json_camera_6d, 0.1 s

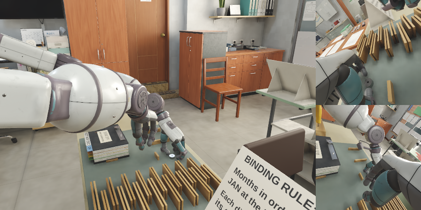R -50 138 832, -2 92 40, 46 -34 82, 14, tips 21 41 153, 33 75 154, 9 75 154. L 68 227 995, 6 95 30, -72 -17 67, 22, tips 24 -29 133, 25 -88 135, 9 -55 93. Base. Camera 1351, -2 -94 -34
{"right": {"position": [-0.050, 0.138, 0.832], "rotation": [-0.886, -0.200, 0.419, 0.463, -0.345, 0.816], "gripper": 0.014, "thumb": [0.021, 0.041, 0.153], "index": [0.033, 0.075, 0.154], "middle": [0.009, 0.075, 0.154]}, "left": {"position": [0.068, 0.227, 0.995], "rotation": [-0.692, 0.258, -0.674, -0.719, -0.172, 0.673], "gripper": 0.022, "thumb": [0.024, -0.029, 0.133], "index": [0.025, -0.088, 0.135], "middle": [0.009, -0.055, 0.093]}, "base": [0.000, 0.000, 0.000]}

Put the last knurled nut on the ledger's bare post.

{"right": {"position": [-0.050, 0.138, 0.832], "rotation": [-0.886, -0.200, 0.419, 0.463, -0.345, 0.816], "gripper": 0.014, "thumb": [0.021, 0.041, 0.153], "index": [0.033, 0.076, 0.154], "middle": [0.009, 0.075, 0.154]}, "left": {"position": [0.068, 0.233, 0.996], "rotation": [-0.692, 0.260, -0.673, -0.719, -0.172, 0.673], "gripper": 0.022, "thumb": [0.024, -0.028, 0.133], "index": [0.025, -0.087, 0.135], "middle": [0.009, -0.055, 0.093]}, "base": [0.000, 0.000, 0.000]}
